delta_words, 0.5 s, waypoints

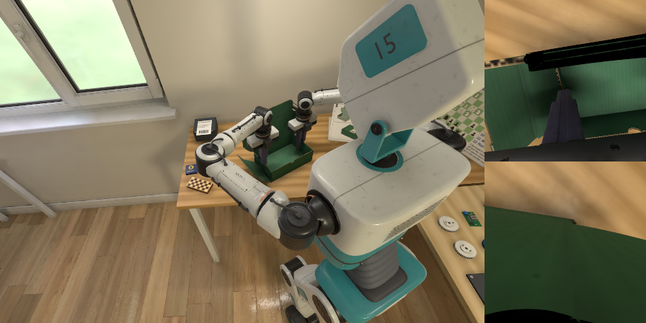R 204 851 859, 0 100 0, 86 0 50, 8. L 22 820 740, 0 100 1, 87 -1 50, 0. Base. Camera 1648, -7 74 67, 100 9 0

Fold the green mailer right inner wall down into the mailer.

R left 4 down 7 away 5 ccw 1 close 2 L right 37 up 36 away 15 tipaway 5 cw 6 tipleft 1 B500500500
